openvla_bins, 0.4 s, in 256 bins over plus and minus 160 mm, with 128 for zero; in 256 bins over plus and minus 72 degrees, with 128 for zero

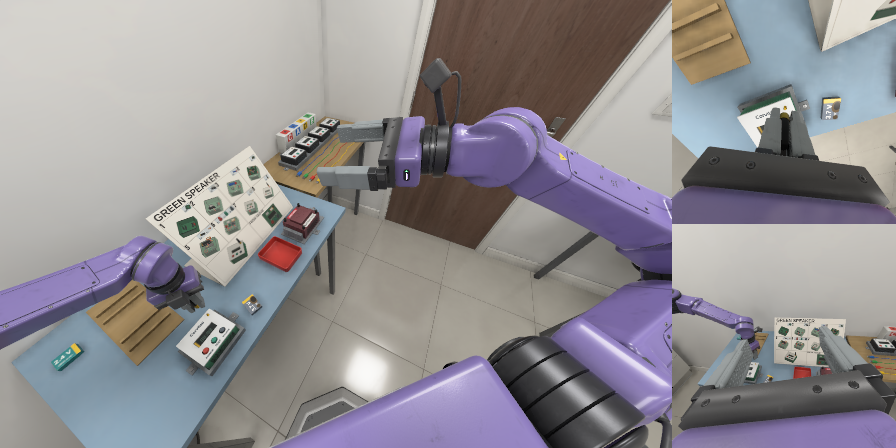R 2 -109 346, -93 -8 35, 27 -80 53, 94. L -366 208 584, 0 67 74, 85 -38 35, 14. Base. Head -19 48. Camera 696, 0 -67 -74

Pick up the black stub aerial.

128 128 128 128 128 128 255 130 134 134 128 127 128 26 128 128 128 128 128
